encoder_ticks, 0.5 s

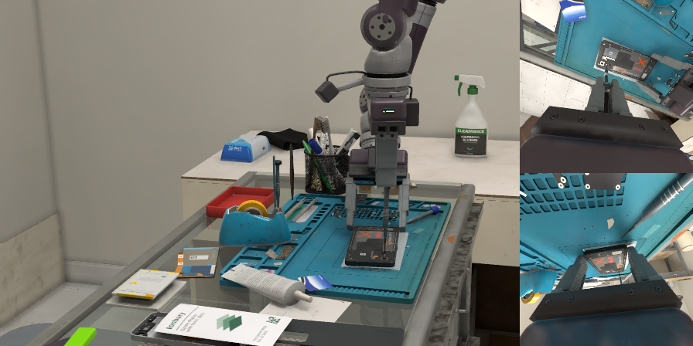R joints -20 43 57 61 76 37 -148, 402 74 25, -8 59 -80, -99 -14 0, 74. L joints 0 15 39 109 0 17 -166, 364 191 138, 0 0 -100, 26 -96 0, 14. Torso joints 919. Base. Camera 121 1414 486, 33 -91 -26, -94 -33 -3
1821,2534,2694,2741,2911,2472,366,74,2053,2216,2493,3291,2052,2238,163,14,919,0,0,2048

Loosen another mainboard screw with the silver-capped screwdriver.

1821,2534,2695,2741,2911,2472,366,68,2054,2220,2496,3289,2052,2233,163,0,919,0,0,2048
